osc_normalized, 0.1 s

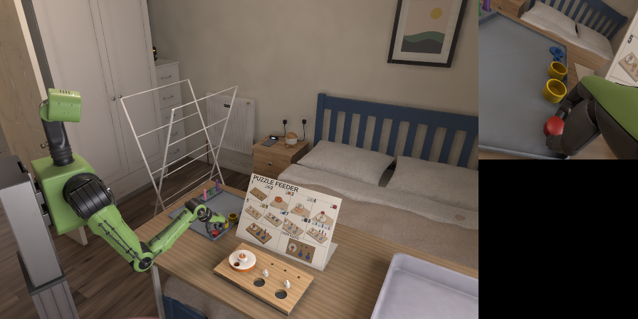R 562 -133 22, 0 9 -100, 100 -6 0, 16, tips 15 25 124, 16 69 125, 6 43 70, -10 40 62. Base. Camera -125 -1170 995, 57 70 -44, 77 -64 -2

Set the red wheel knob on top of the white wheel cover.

[0.000, 0.000, 0.000, 0.000, 0.000, 0.000, 0.98, 0.000, 0.000, 0.000, 0.000, 0.000, 0.000, 0.000, 0.000, -0.011, 0.000, 0.000, -0.011, 0.000, 0.000, 0.000]
